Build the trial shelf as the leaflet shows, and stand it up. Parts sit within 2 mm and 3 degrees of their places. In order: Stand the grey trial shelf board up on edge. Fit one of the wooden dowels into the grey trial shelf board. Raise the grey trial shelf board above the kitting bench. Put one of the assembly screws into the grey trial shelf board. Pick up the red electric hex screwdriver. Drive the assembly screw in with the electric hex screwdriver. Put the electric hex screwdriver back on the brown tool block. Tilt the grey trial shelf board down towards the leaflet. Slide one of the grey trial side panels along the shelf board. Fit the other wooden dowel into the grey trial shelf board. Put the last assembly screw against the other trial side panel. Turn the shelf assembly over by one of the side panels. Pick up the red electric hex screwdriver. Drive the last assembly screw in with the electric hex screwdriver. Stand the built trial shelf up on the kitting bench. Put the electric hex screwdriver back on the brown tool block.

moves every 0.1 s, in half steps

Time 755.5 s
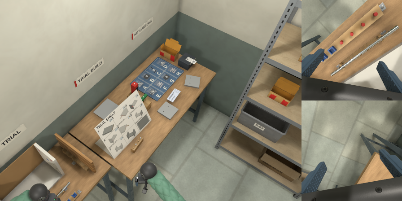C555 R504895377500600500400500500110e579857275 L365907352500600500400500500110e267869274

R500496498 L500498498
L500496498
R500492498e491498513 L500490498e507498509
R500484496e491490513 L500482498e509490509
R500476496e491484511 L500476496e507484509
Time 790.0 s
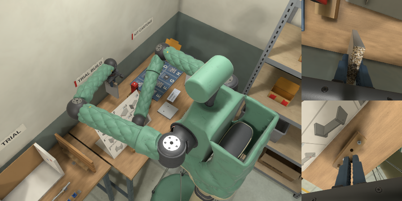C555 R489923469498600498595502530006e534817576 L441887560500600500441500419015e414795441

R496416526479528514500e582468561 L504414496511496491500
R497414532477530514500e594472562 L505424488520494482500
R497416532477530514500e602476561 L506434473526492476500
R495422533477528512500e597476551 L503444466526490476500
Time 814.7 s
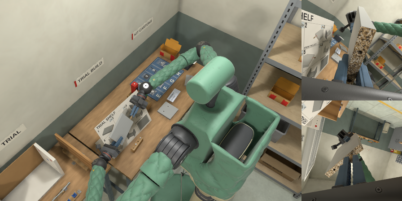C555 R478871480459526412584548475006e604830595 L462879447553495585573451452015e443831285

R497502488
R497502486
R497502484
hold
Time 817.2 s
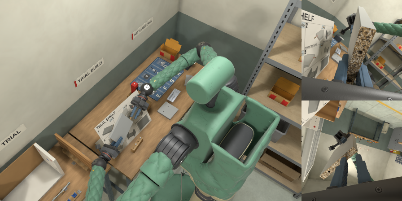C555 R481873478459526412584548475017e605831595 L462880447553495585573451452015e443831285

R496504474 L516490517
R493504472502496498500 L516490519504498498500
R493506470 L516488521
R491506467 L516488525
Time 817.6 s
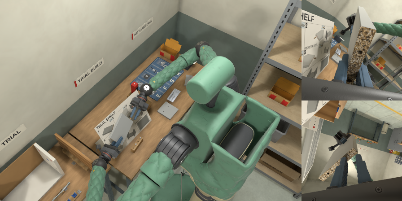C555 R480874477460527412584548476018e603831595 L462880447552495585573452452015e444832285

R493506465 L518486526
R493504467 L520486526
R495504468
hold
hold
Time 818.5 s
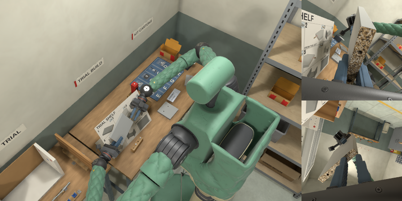C555 R480874476459526412584548475018e604832594 L462879447553495585573451452015e443831285

R514490521500500500500 L504494500
R522486538
R519490530
hold
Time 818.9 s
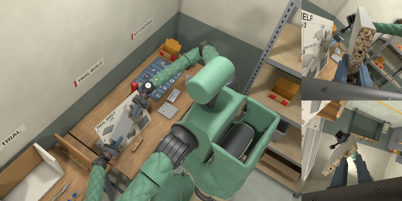C555 R483872482459526412584548475018e609830595 L462879447553495584573451451015e443831285

hold
hold
B500498501
B499490504
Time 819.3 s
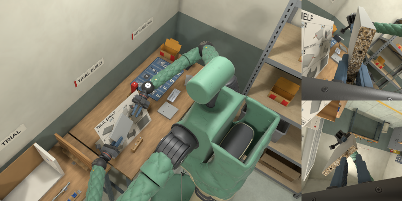C555 R482872482459526412584548475018e609830595 L462879447553495584573451451015e444831286

R506496501 B499480508
B499469512
B498460516
B498452519
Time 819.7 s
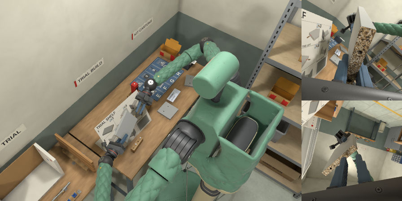C555 R490872489463526411585548479018e613830606 L471879453550495587575451454015e456832290

B498447521
B497443523
B497441524
B498441523
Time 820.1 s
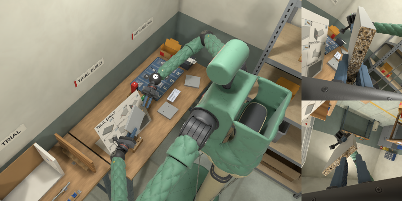C555 R502872500469526408586548485018e615830625 L485879464544495590578451460015e481831300

B498442523
B498448521
B498454518
B498460516
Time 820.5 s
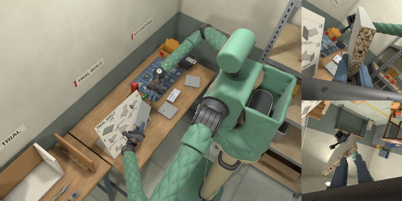C555 R511872512475525407587548490018e616830644 L497879475538495592580451465015e504831311

B498469513
B499480508
L499498492 B500490503
hold
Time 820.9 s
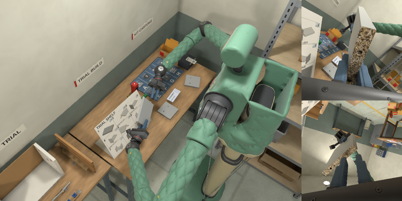C555 R514872516477525406587548491018e616830652 L501879479536496593581451466015e513831315

hold
hold
hold
hold
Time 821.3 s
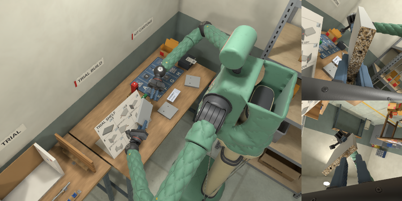C555 R513872515477526406587548492018e616830652 L500879477536495593581451466015e513831315

hold
hold
hold
hold
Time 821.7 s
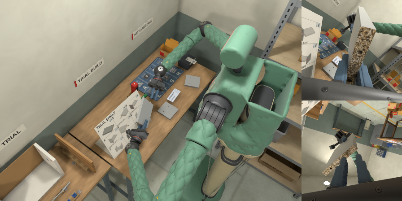C555 R514872516477526406587548492018e616830652 L501879478536495593581451466015e513831316

hold
R509498507502500500500
R530500539514498503500
R551506572529498505500 L505494508498500502500
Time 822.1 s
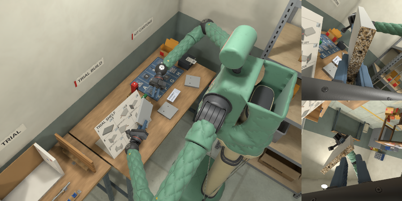C555 R517873521477532408587550496018e619827653 L500879478536495593581451466015e513831316

R566518582535496507500 L505494528491500511500
R571530578537494507500 L500494548480500522500
R573540574537494505500 L497494558476498526500e457504532
R571546570536494503500 L495494559476498526500e457508536
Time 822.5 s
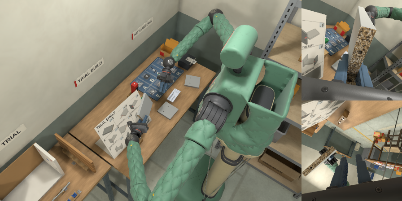C555 R532880537478554419584552512018e632809660 L500879488535515593588460474015e507830319

R570548564534492503500 L499496556476500526500e454510542
R567548556532492503503 L501494552478502524500e450506545
R563550550532492501500 L502494548480502522500e448504549
R561550547530492501500 L504496546480502522500e452510551
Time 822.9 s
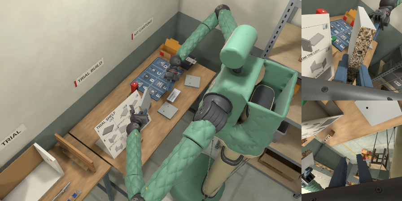C555 R545891550481572433582549529021e642801661 L500879499531536588593472478015e497830328

R563554548532492501500 L506498548478504524500e447512559
R567564550534490501500 L513498553476506524500e444520569
R565570548534488501500 L513498553474506524500
R562576543534488499500 L517502553474506524500
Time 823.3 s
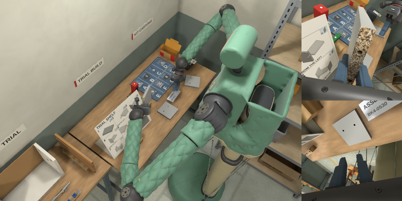C555 R559906560485586451579541546021e651800661 L502879511526558577596485478015e486833341

R555582533536488497500 L521504550474506522500
R544592522536488497500e464534497 L523504550474506522500
R529592509530490499500e447542495 L526502546474508524500
R510576495518494500500e445544493 L530504541474510522500
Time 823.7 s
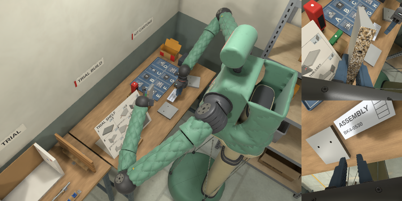C555 R567925565489595471575527560021e647807660 L507881522518576562597498475015e476842361

R501556488508498499500 L536508539474510520500
R499528488 L540508537474510520500
R501504494502500500500 L543510532474512518500
L547510530472512519500
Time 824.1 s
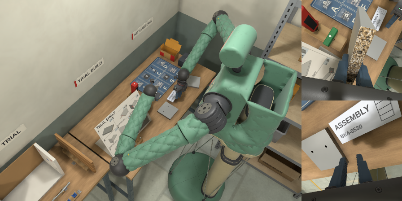C555 R567931563490596473575526561021e642812659 L515884530510590543594506466015e469847385

L547512528472512519500e471504627
L547514526471514517500
R500498498 L544516522471514515500
L546516518471512515500
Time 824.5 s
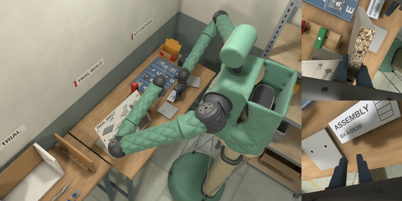C555 R567931563490596473575526561021e642812660 L525888536501598521589509456015e464848412

L548518516469512515500
L550520516469514513500
L547522514469514511500e507488618
L545526512469514511500e497458619
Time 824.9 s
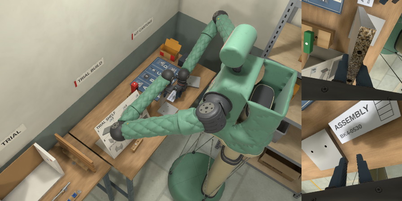C555 R567931563490596473575526561021e642812659 L535894540492600497583505445015e465848438

L539532508471512511500e493438617
L528540503475510508500e495444597
L516544499482508504500e498454570
L508546497492504501500e500472540
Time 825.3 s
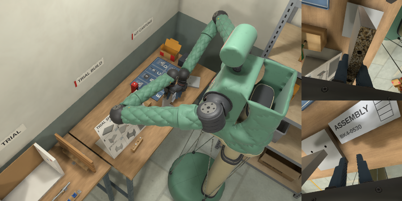C555 R567931563490596473575526561021e641812659 L540904541485597481579500439015e463836459

L502536496e503496514
L499520494e504504504
Le502502504
L502496498
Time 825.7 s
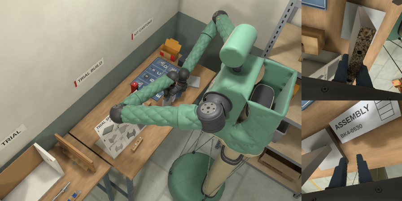C555 R567931563490596473575526561021e641812659 L540908541485597481579500439015e464835460

L502496500500500500500
hold
L502496498
R499496494 L500494496
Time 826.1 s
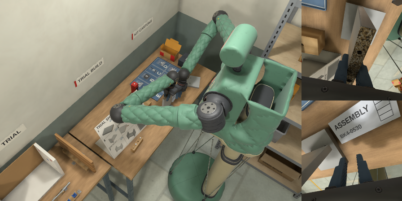C555 R567931563490596473575526561021e642812659 L540908541485597481579500439015e464835460

hold
hold
hold
R502498498
hold
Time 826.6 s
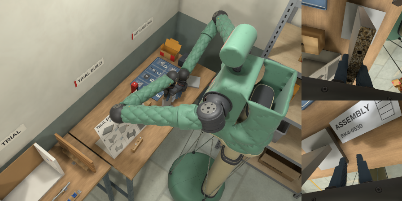C555 R567931563490596473575526561021e641812659 L540908541485597481579500439015e464835460

L502500498
L502504498
L502504498
L502504498
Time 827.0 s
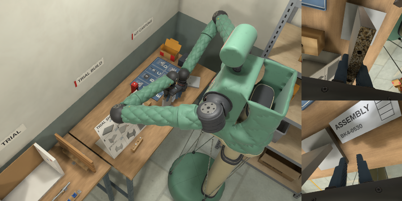C555 R567931563490596473575526561021e641812659 L540909541485597481579500439015e464836460

L502506498
L502506496
L502506496
L502506498
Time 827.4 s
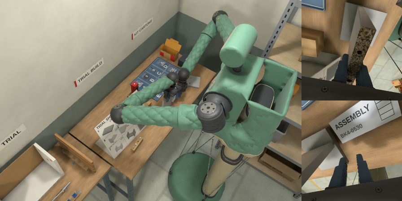C555 R567931563490596473575526561021e641812659 L540911541485597481579500439015e464837460

L502506498
L500508498500500500500
L500508498
hold
hold
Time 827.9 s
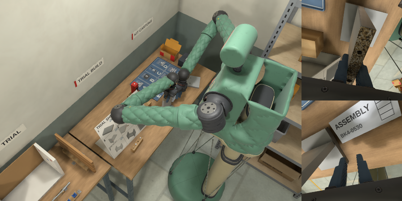C555 R567931563490596473575526561021e641812659 L540912541485597480579500439015e465837461

L500510496
L500516496502500498500
L500518496504500498500
L500522496
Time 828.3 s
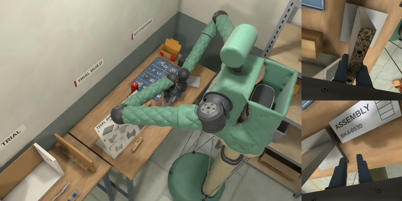C555 R567931563489596473575526561021e641812659 L540913541485597481579500439015e465838460

hold
hold
L500516496
L500510496500500500500
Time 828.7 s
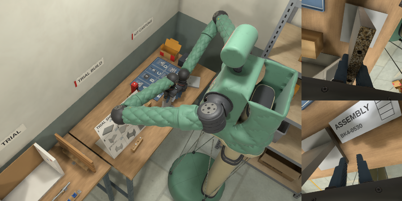C555 R567931563490596473575526561021e641812659 L540913541485597481579500439015e465838460

L500502498
L500492496
L502474496498500502500
L502452498
